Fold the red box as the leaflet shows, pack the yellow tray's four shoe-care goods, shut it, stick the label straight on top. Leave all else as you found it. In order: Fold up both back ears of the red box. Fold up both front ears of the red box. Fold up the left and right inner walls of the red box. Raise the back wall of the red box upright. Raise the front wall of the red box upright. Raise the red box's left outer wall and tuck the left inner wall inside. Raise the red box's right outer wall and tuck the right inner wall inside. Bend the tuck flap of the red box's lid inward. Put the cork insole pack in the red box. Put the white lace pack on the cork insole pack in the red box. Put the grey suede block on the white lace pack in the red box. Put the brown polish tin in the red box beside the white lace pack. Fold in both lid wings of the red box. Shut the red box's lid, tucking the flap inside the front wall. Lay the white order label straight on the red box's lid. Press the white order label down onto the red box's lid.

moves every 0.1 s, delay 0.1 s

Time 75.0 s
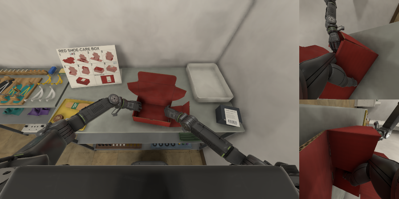C556 R535669341509559580401501510000t517535603i517545606m503542605r488540603l476540592e595615249 L480672344526591533405519523007t511479607i519460598m504458597r490457599l477443592e414605280 E500556

Lt503478494i501492505m500492506r500494503
Lt504472491i501490505m500488507
Lt504468488i502487505m500487506
Lt505464485i499488504m500497502
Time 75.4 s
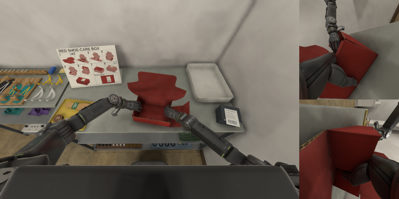C556 R536669341509559580401501510000t517535603i517545606m503542605r489540603l476540592e595615248 L480672344526591533405519523014t512477607i521452603m504450603r490452602l477443592e415605280 E500556

Lt505463483i498494503m500503499r500499500
Lt505463482i499501501m500506498r499500500
hold
Lt499487497i501508498m500505497r500502500
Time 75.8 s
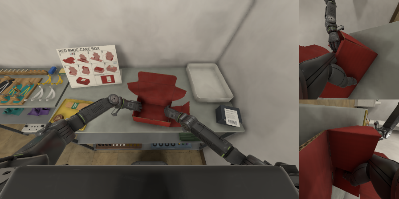C556 R536669341509559580401501511000t517535603i517545606m503542605r489540603l476540592e595615248 L480672344525591533404518523015t512475606i520445606m504449604r489450602l477443592e414604280 E500556

Lt501480494m500508496r501503499
Lt502472491m500510494r501502500
Lt503467488m500509495
Lt504465486r500499500
